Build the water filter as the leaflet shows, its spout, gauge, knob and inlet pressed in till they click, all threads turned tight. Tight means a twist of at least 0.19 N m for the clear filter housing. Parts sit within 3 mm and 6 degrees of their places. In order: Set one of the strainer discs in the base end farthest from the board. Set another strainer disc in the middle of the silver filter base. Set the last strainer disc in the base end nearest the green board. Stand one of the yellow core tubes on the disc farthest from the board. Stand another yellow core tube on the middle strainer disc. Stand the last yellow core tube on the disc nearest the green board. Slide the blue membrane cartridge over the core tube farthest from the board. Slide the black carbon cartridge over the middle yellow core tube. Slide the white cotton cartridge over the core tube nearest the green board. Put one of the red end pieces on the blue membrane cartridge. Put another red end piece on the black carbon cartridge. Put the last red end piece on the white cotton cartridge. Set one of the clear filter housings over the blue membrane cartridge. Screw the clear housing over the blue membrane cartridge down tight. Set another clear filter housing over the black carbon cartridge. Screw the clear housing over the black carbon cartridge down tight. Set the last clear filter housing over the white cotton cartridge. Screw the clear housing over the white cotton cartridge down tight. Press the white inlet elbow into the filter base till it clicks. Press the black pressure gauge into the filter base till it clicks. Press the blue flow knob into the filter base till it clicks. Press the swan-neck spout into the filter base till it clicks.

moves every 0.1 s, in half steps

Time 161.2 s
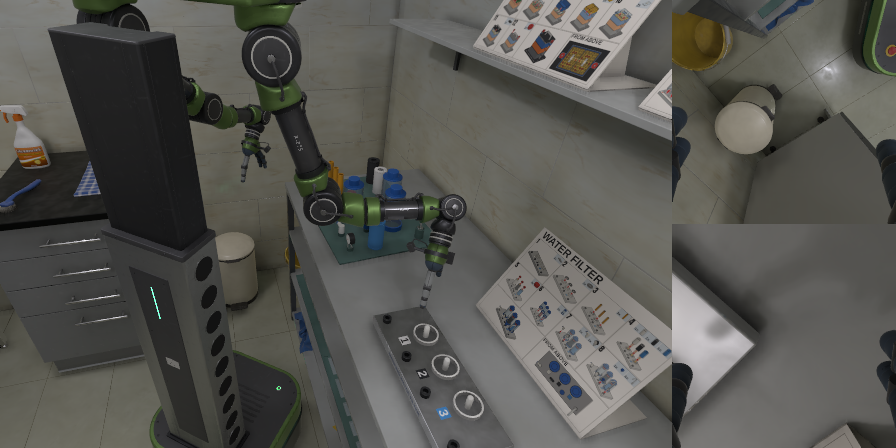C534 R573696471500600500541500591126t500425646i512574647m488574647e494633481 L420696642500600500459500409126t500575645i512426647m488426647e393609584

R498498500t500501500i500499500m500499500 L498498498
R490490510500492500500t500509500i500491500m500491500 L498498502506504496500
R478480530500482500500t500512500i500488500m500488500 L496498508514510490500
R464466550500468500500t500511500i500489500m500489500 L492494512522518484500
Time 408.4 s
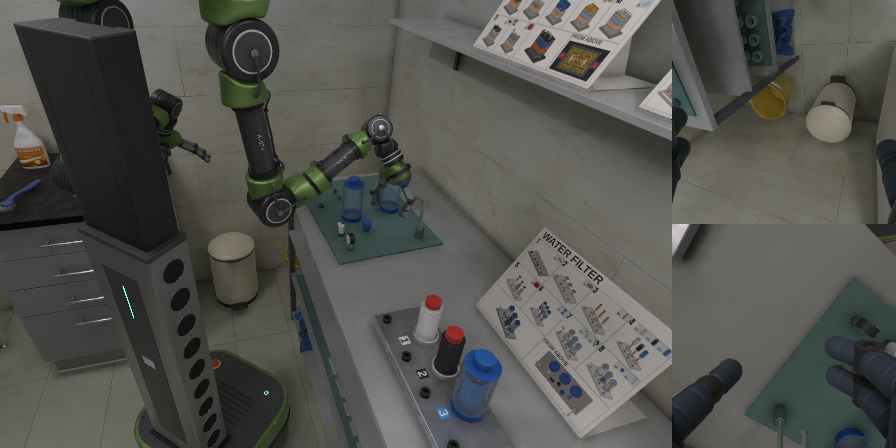C534 R544654512499600500412499547058t500462646i512536647m488537647e462633478 L376658578534590527407537494126t500575645i512426647m488426647e340624488

R454498654502438500500
R454498654502438500500
R454498654502438500500
R454496654502438500500
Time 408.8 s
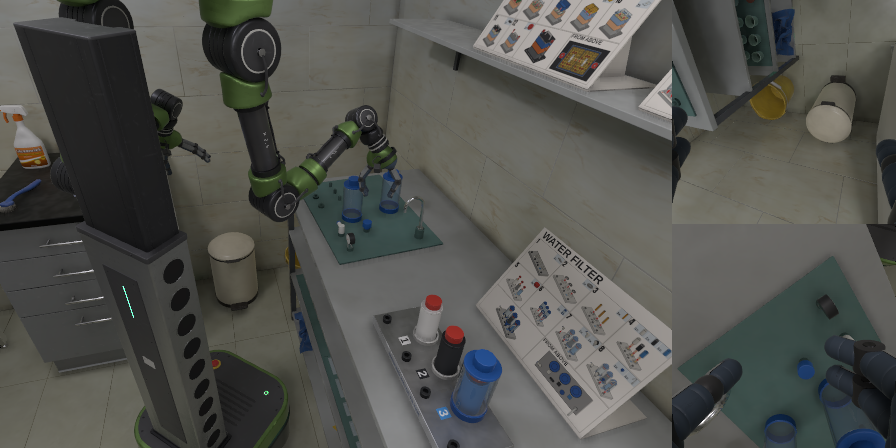C534 R538654533499600499402499519058t500462646i512536647m488537647e464632483 L376658578534590527407537494126t500575645i512426647m488426647e340624488

R454496652502440500500
R454496654502440500500
R454496652502438500500
R456496654504438500500
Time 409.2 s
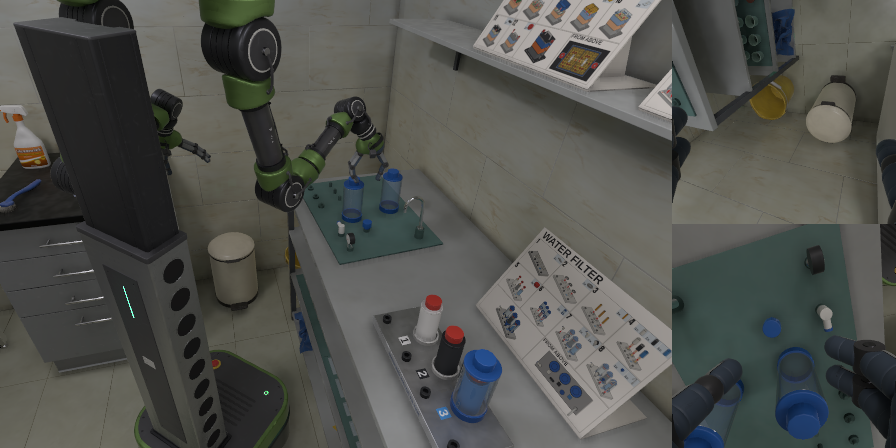C534 R531654557500600499401500486058t500462646i512536647m488537647e467630492 L376658578534590527407537494126t500575645i512426647m488426647e340624488

R456498652504438500500
R458506642504444500500
R462516624502450500500
R474532588502466500500
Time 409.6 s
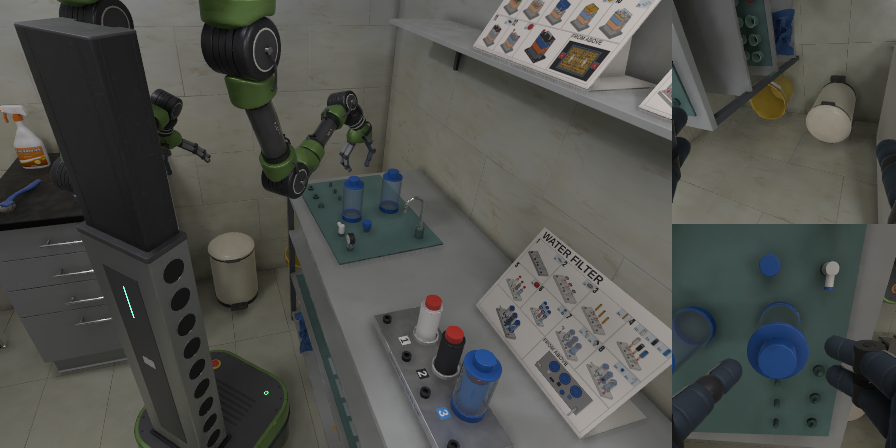C534 R523655583500600499413500451058t500462646i512536647m488537647e469627503 L376658578534590527407537494126t500575645i512426647m488426647e340624488

R486542550502480502500
R494538520
hold
hold
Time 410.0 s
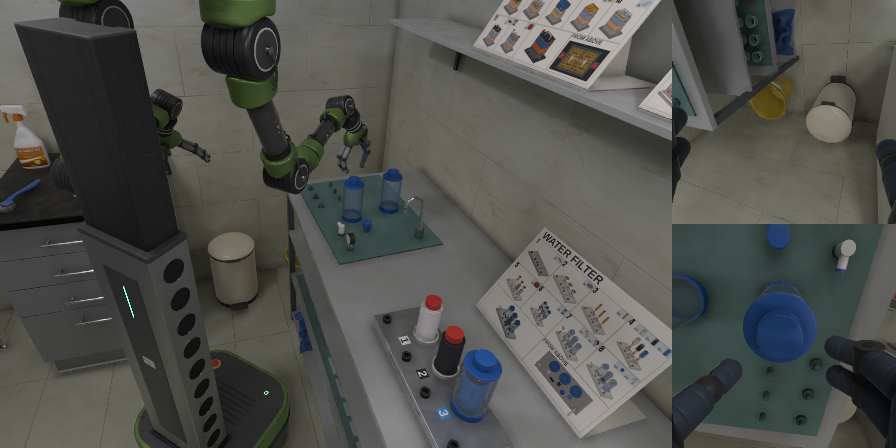C534 R521660589499600499417499444058t500462646i512536647m488537647e469626505 L376658578535590527407537494126t500575645i512426647m488426647e340624487

hold
hold
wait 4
R500498496
hold
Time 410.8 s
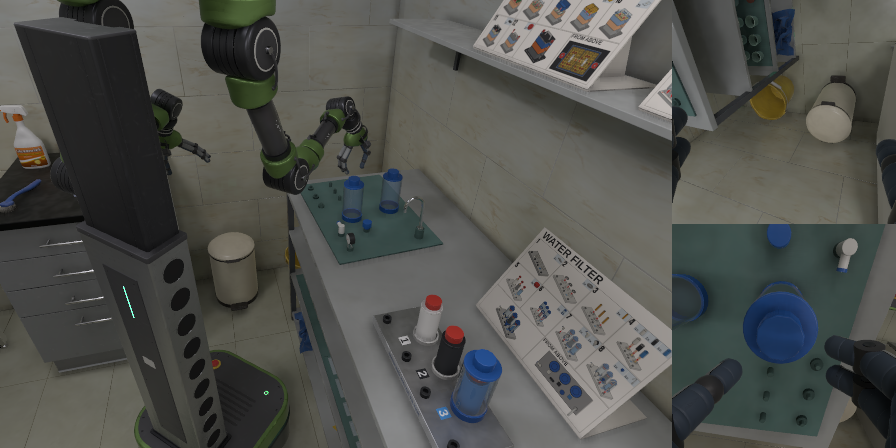C534 R521661589499600500417499444058t500462646i512536647m488537647e469626505 L376658578535590527407537494126t500575645i512426647m488426647e340624488

hold
R500498498
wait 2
R504510496500498498500
R508524494500496498500
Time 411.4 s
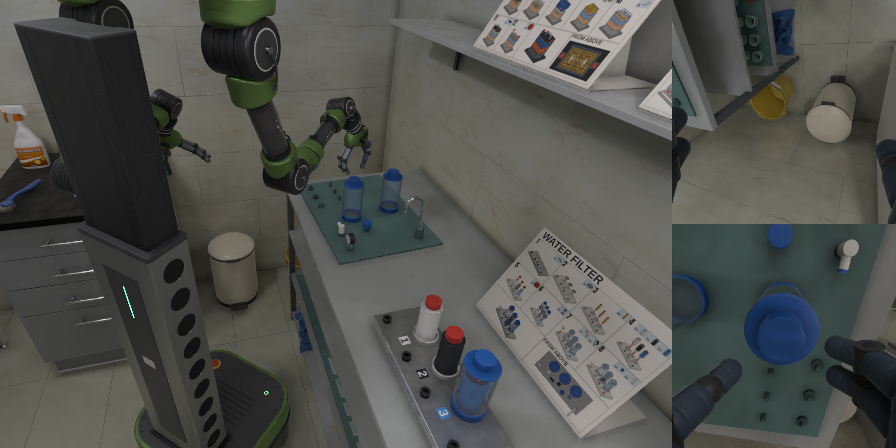C534 R522662589500600500417500444058t500462646i512536647m488537647e469626505 L376658578535590527407537494126t500575645i512426647m488426647e340624488

R506536492500496498500
R504542494
R500542496
R500540498
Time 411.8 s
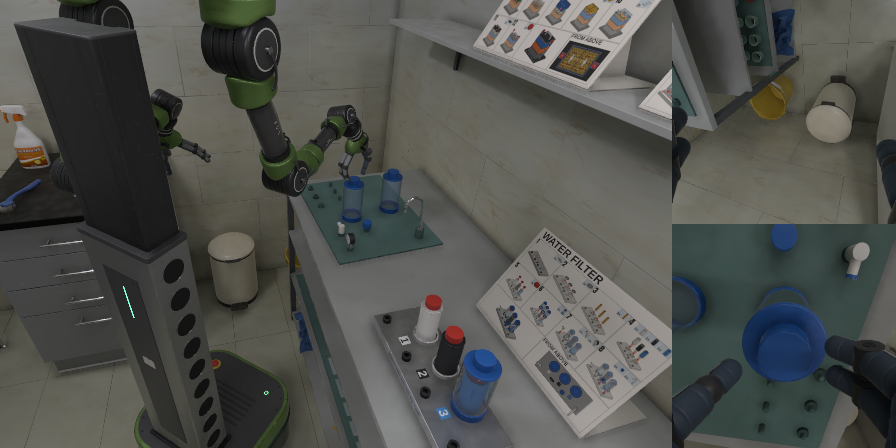C534 R523668589500600500418500442058t500462646i512536647m488537647e469627503 L376658578535590527407537494126t500575645i512426647m488426647e340624488

R498534498
R498526498
R498516498
hold
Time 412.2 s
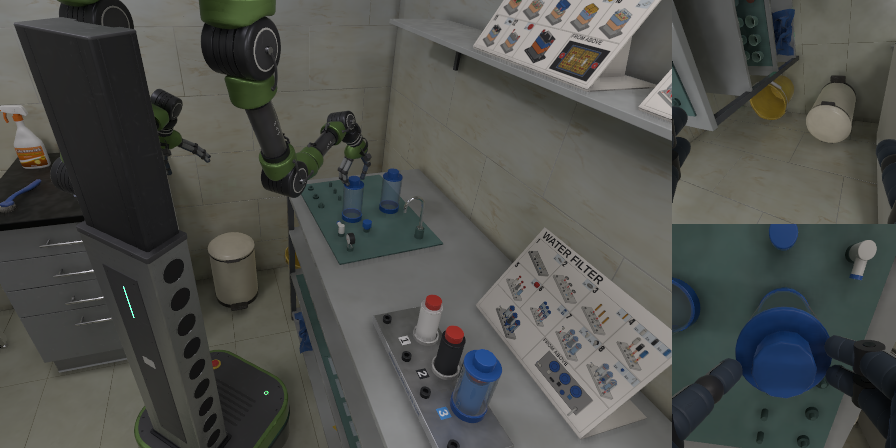C534 R523672589500600500418500442058t500462646i512536647m488537647e469627502 L376658578535590527407537494126t500575645i512426647m488426647e340624488

hold
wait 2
Rt500509500i500492500m500491500
Rt500512500i500488500m500488500
Rt500512500m500488500
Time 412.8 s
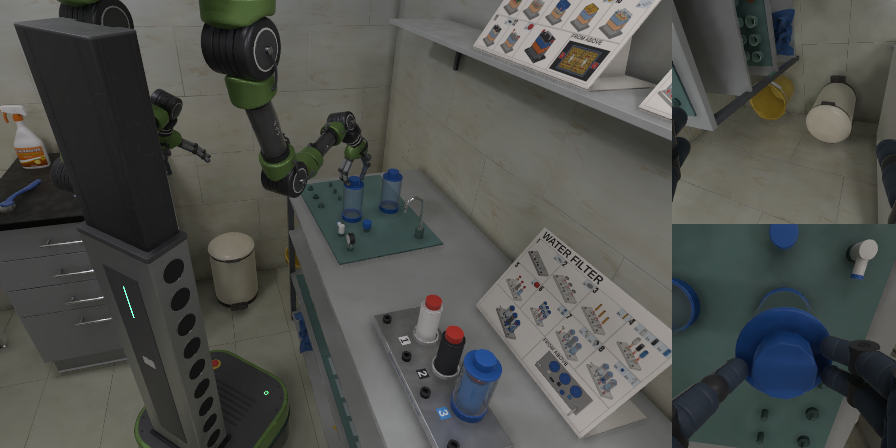C534 R523672589500600500418500442046t500468646i512531647m488531647e469627502 L376658578535590527407537494126t500575645i512426647m488426647e340624488

Rt500506499i500495499m500495499
Rt500511497i500492498m500492498
Rt500518493i500487496m500487496
Rt500518494i500486496m500486496
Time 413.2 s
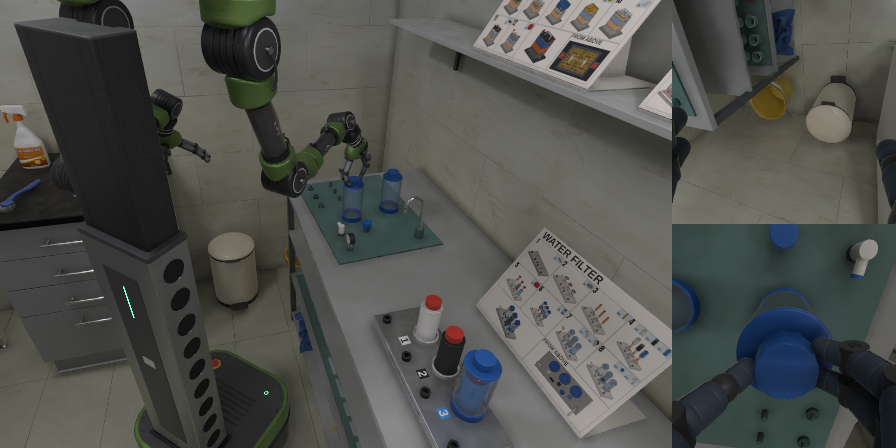C534 R523673589500600500418500442035t500474645i512527646m488526647e469627502 L376658578534590527407537494126t500575645i512426647m488426647e340624488

Rt500519494i500484496m500484496
R500480494500502500500t500518494i500483495m500484495
R502450486500504500500
R510422464502510498500
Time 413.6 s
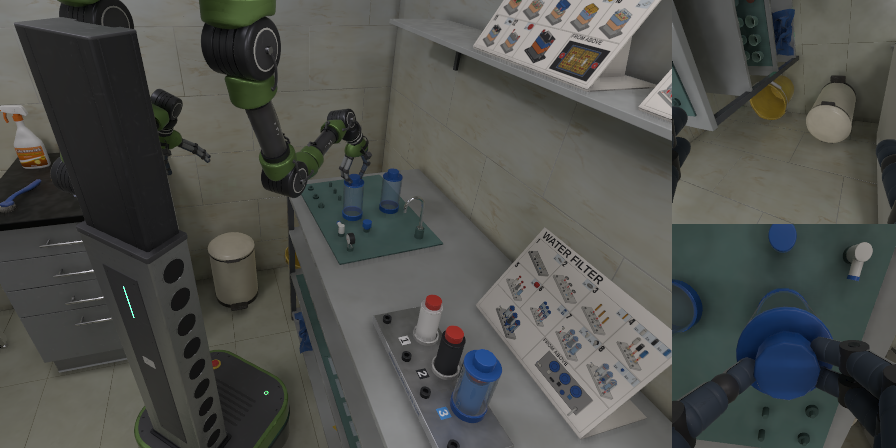C534 R523669588500600500418500443035t500474645i512526646m488526646e469627502 L376658578534590527407537494126t500575645i512426647m488426647e340624488

R518408432500516500500
R526414402500522500500
R532428380500528500500
R534444366500532500500m500487497
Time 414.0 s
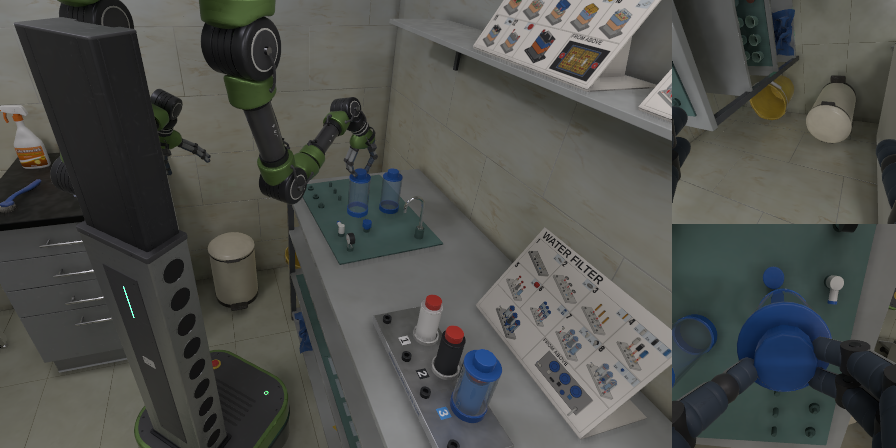C534 R527656573501600501411501454034t500474645i512527646m488523646e468629497 L376658578535590527408537494126t500575645i512426647m488426647e340624487

R538456360498534500500
R538462358498534500500
R538466358498534500500
R538466356498534500500
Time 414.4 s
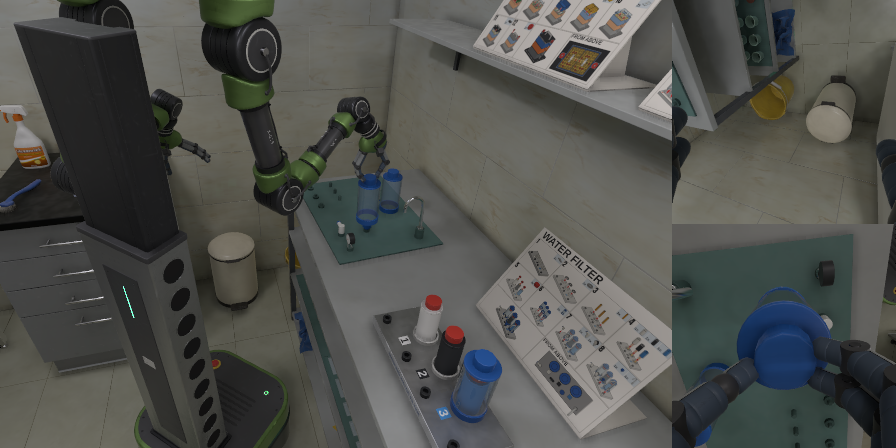C534 R533651554501600501405501469034t500474645i512527646m488523646e466631488 L376658578535590527407537494126t500575645i512426647m488426647e340624488

R538466356498534500500t500517494m500489497
R538466356498534500500
R538466356498536500500
R538466356498536500500
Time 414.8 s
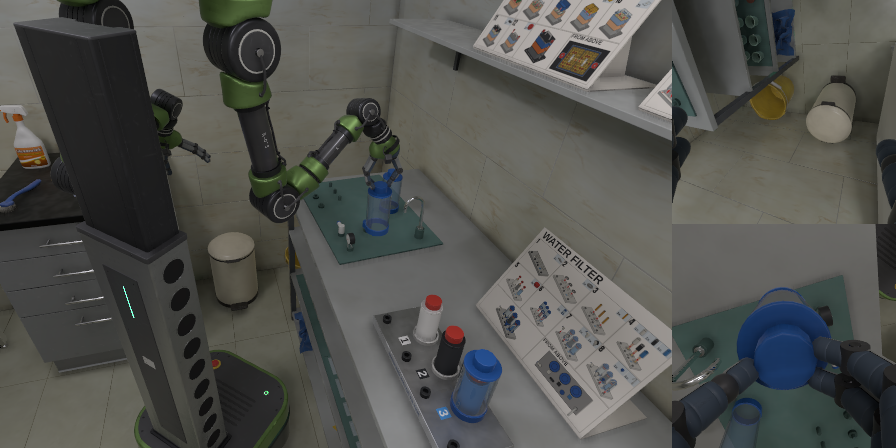C534 R540645529501600500401501489034t500474645i512527646m488523646e464633481 L376658578535590527407537494126t500575645i512426647m488426647e340624488

R538466356498536500500
R538466356498534500500
R538466356500534500500
R538466356498534500500
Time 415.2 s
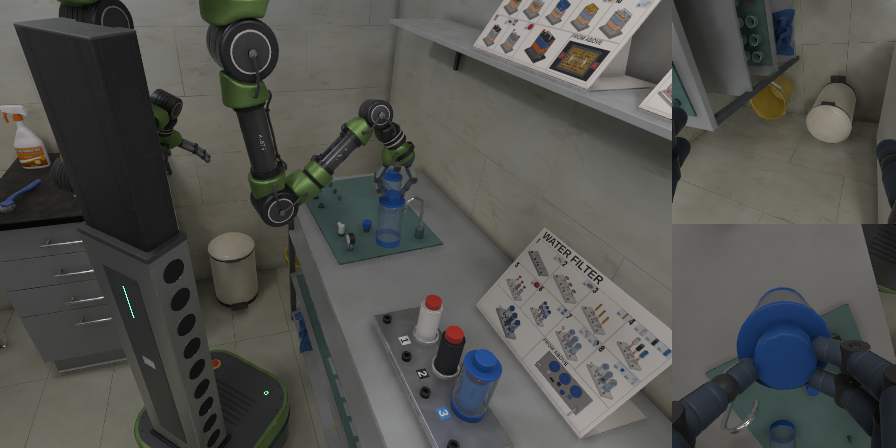C534 R546640507500600501400500508034t500474645i512527646m488523646e464633478 L376658578535590527407537494126t500575645i512426647m488426647e340624488

R538466356498534500500
R538466356498534500500
R538464356498534500500
R538464356498536500500
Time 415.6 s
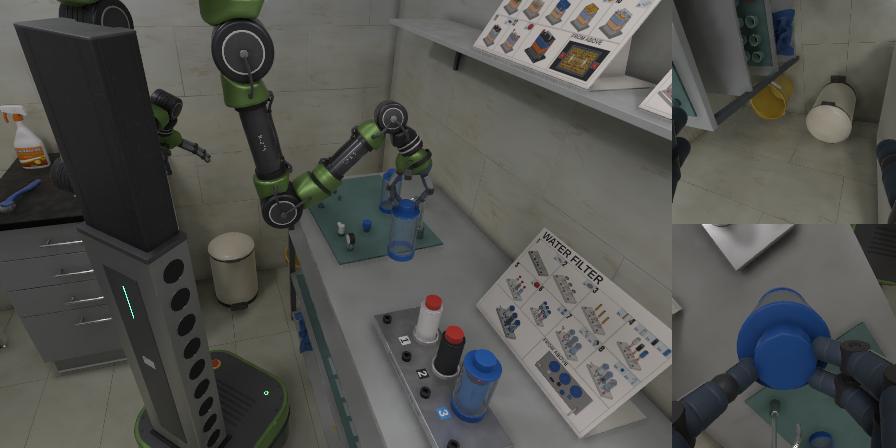C534 R552635488500600500403500524034t500474645i512527646m488523646e468632476 L376658578535590527408537494126t500575645i512426647m488426647e340624488

R538464356498536500500
R540466356498536500500
R538466356498534500500
R538466356498534498500
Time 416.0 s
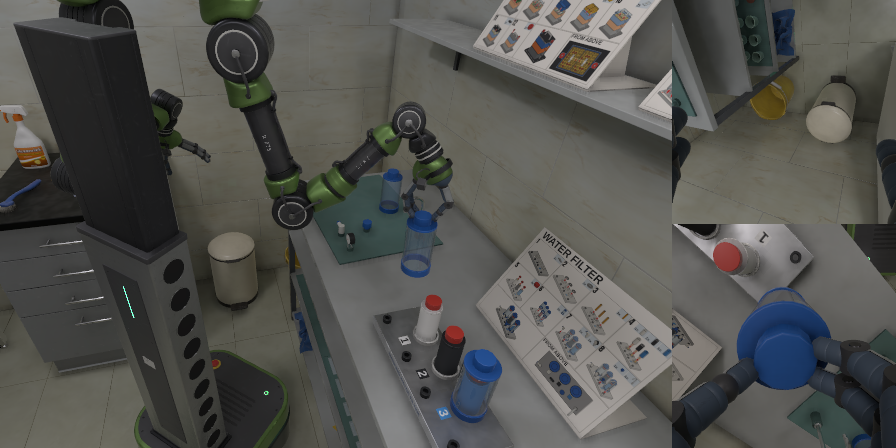C534 R559630463500600500410500544034t500474645i512527646m488523646e477631472 L376658578535590527407537494126t500575645i512426647m488426647e340624488

R538470356498534498500
R538474354498534498500
R538478354498536500500
R538482354498536500500
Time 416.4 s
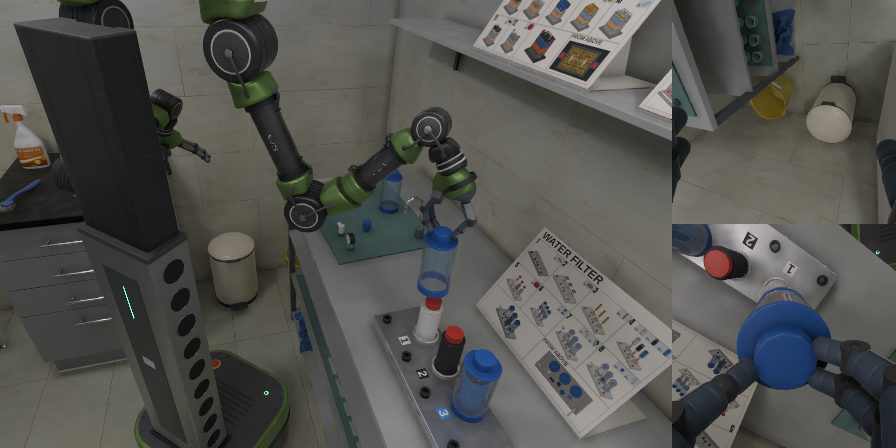C534 R565626443500600500419500558034t500474645i512527646m488523646e486627465 L376658578535590527407537494126t500575645i512426647m488426647e340624488

R538484356498536500500
R536490360498534500500
R534496370498532498500
R526510394498526498500
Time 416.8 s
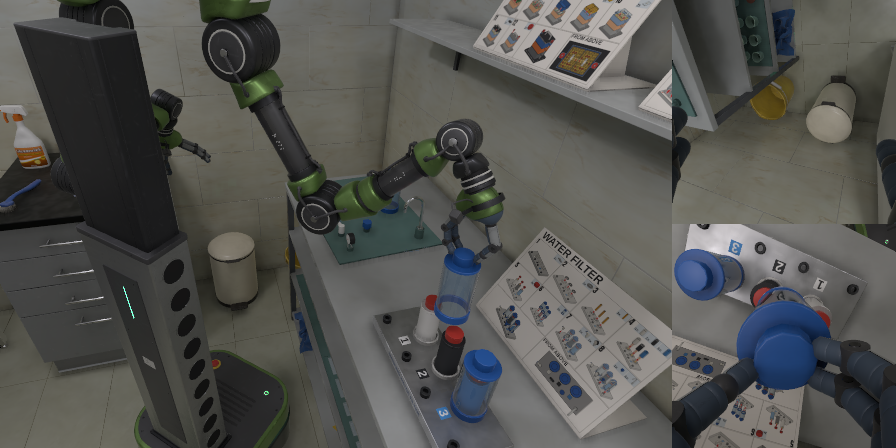C534 R572625418500600500432500574034t500474645i512527646m488523646e495622457 L376658578535590527407537494126t500575645i512426647m488426647e340624488

R516526430
R506532462
R500524486500504500500
R498512496t500517495i500481494
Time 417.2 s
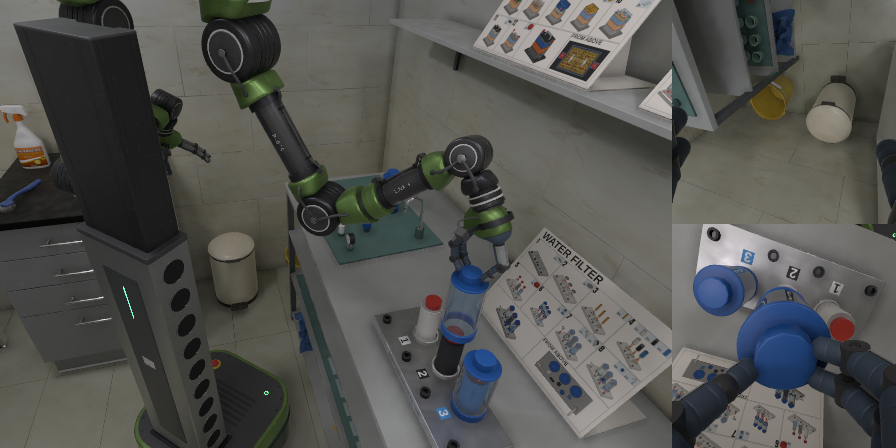C534 R573630412500600500436500577034t500474645i512527646m488523646e496621454 L376658578534590527407537494126t500575645i512426647m488426647e341624488

hold
hold
hold
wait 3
R494496502
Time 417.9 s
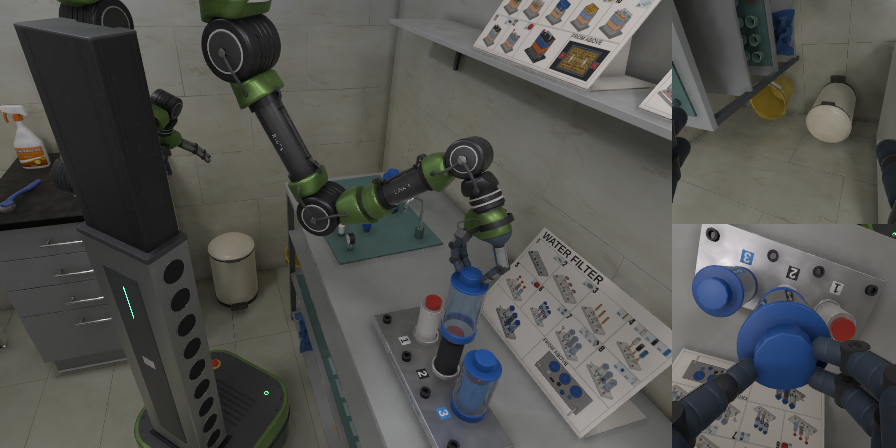C534 R573630411500600500437500578034t500474645i512527646m488523646e496621454 L376658578534590527407537494126t500575645i512426647m488426647e340624488

hold
R496496502
Ri500482494m500490497
hold
hold
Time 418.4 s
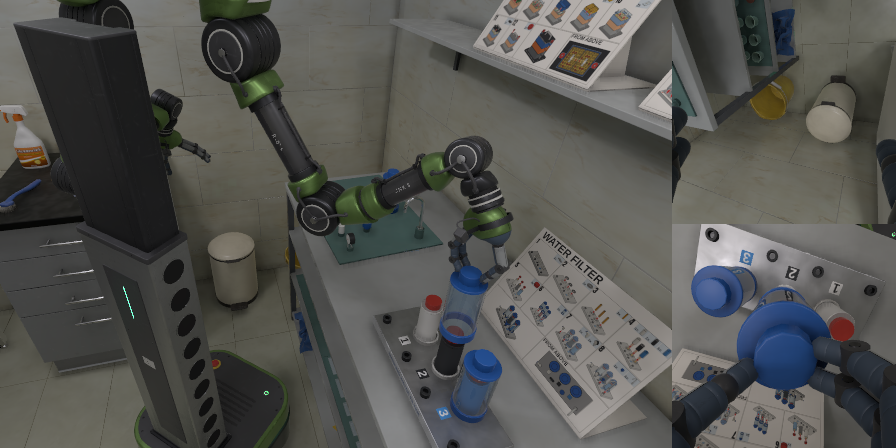C534 R573630412500600500437500578034t500474645i512527646m488523646e496621454 L376658578534590527407537494126t500575645i512426647m488426647e340624488

R504502504500500504500
R512506506500500510500
R512514506
R508520504
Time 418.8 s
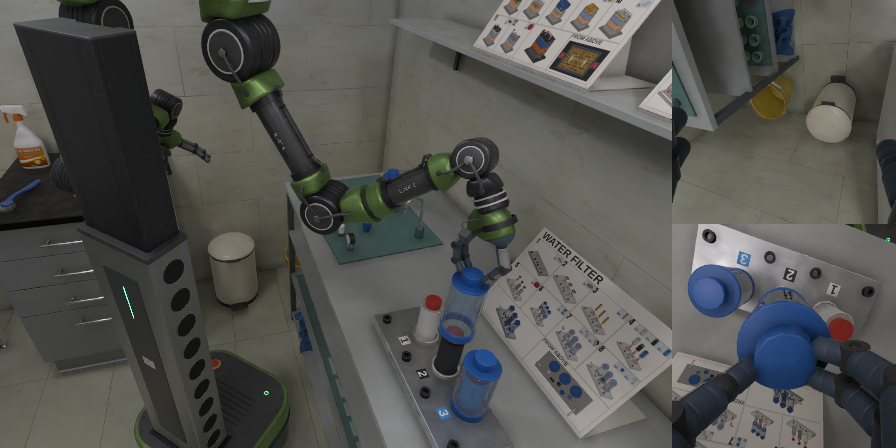C534 R575631412496600500437497578034t500474645i512527646m488523646e498620454 L376658578534590527407537494126t500575645i512426647m488426647e340624488

R502532502500496502500
R498542502500492500500
R496558502500488500500
R496570502500484500500
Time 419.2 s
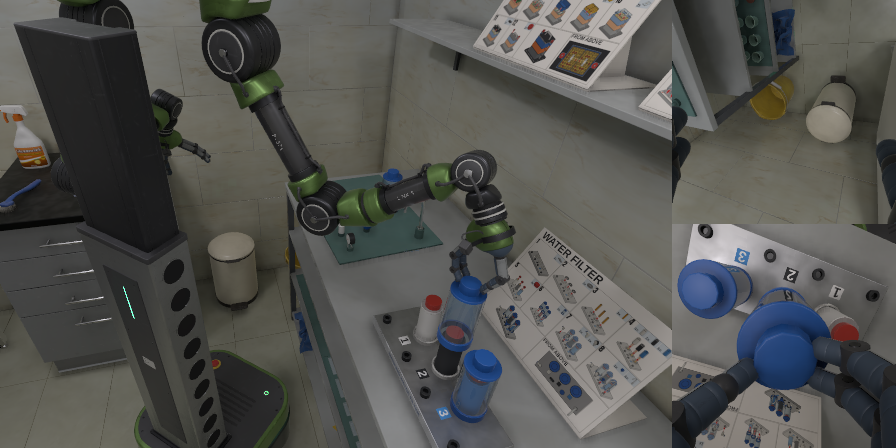C534 R575637413495600500434497575034t500474645i512527646m488523646e496622455 L376658578534590527407537494126t500575645i512426647m488426647e340624488

R496584502500480500500
R496592502498478500500
R496590502500478498500
R496580502500480498500
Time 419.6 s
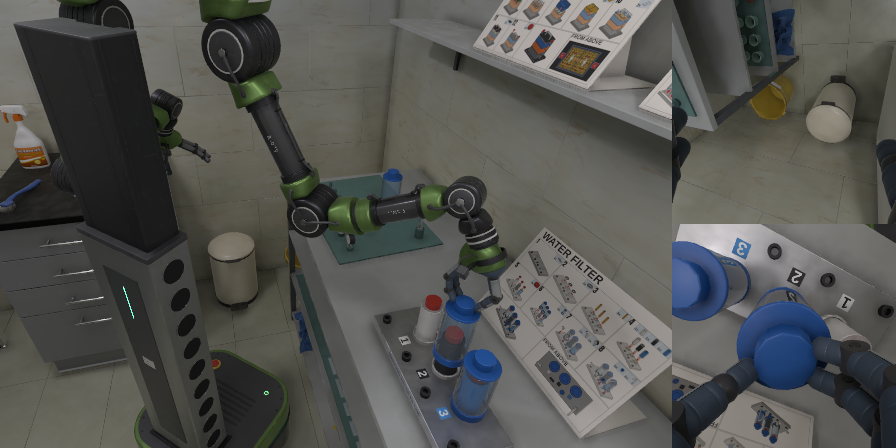C534 R575653413495600499425497567034t500474645i512527646m488523646e490625457 L376658578534590527407537494126t500575645i512426647m488426647e340624488

R496562502500484498500
R496546500
R496528500500494500500
hold
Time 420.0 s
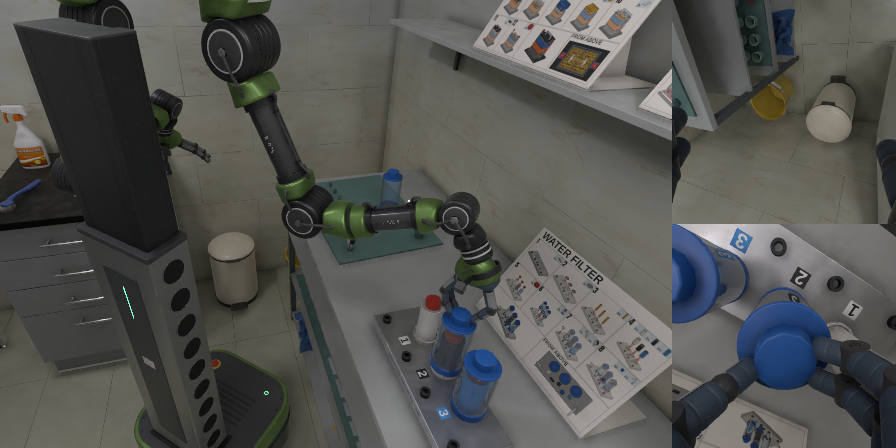C534 R575661413495600499422497562034t500474645i512527646m488523646e487626458 L376658578534590527407537494126t500575645i512426647m488426647e340624488

hold
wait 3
R498498502
R498500504
R496504504
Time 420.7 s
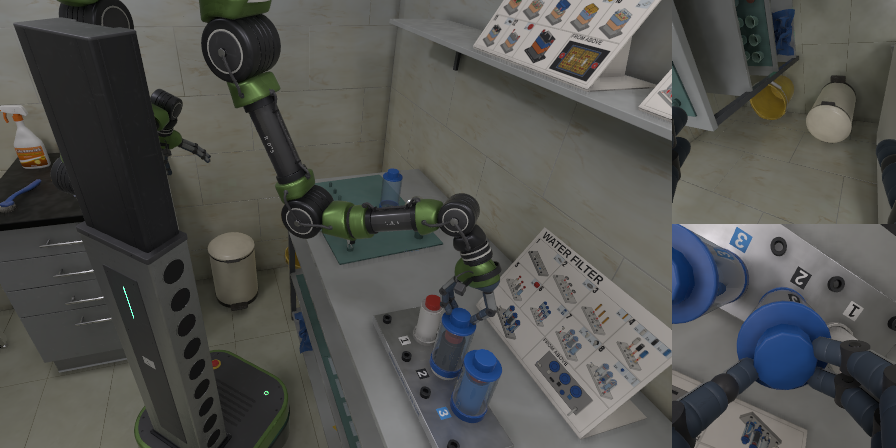C534 R575661413495600499421497562034t500474645i512527646m488523646e487626458 L376658578534590527407537494126t500575645i512426647m488426647e340624488

R496508502
R496508500
R498508500
R498506500
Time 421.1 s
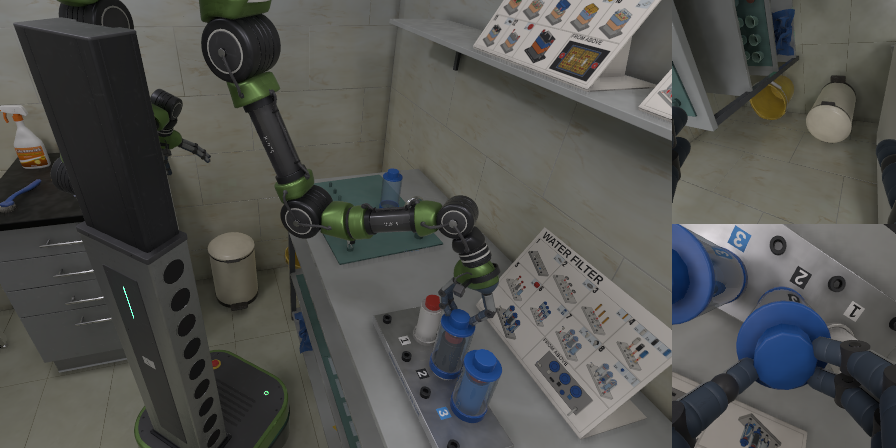C534 R575663413495600499421497562034t500474645i512527646m488523646e486626458 L376658578534590527407537494126t500575645i512426647m488426647e340624488

hold
R500496502t500516495i500480493
hold
hold
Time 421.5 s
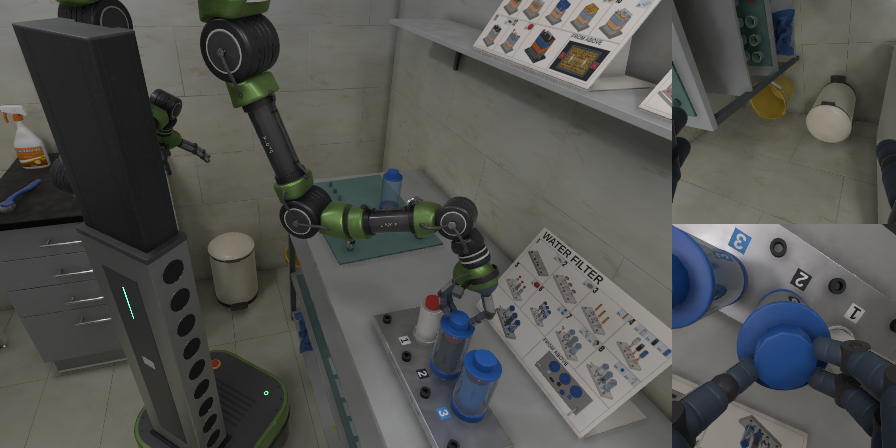C534 R574663413495600499422497562034t500474645i512527646m488523646e486626458 L376658578535590527407537494126t500575645i512426647m488426647e340624488

hold
hold
hold
R502498504500544500500
R502498502500588500500
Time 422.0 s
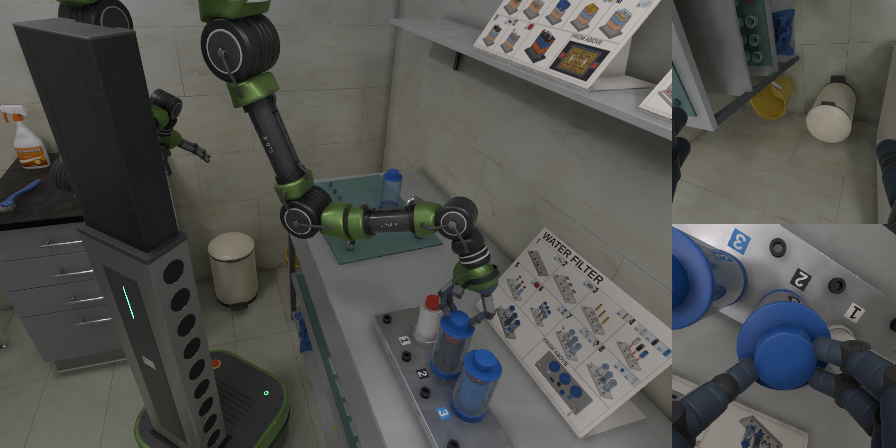C534 R574663413495600499424497565034t500474645i512527646m488523646e486626458 L376658578534590527407537494126t500575645i512426647m488426647e340624488

R502498500500626500500
R502498500498642500500
R500498498498648500500
R500498498498648500500
